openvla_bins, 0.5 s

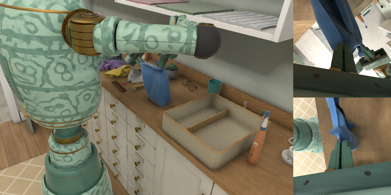R 68 -147 1025, -27 62 74, 77 -33 55, 2. L -17 -160 1157, 47 68 -57, 64 -70 -31, 2. Base. Camera 600, 3 -87 -49

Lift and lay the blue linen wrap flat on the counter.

128 128 128 128 128 128 3 123 120 132 126 117 135 5 128 128 128
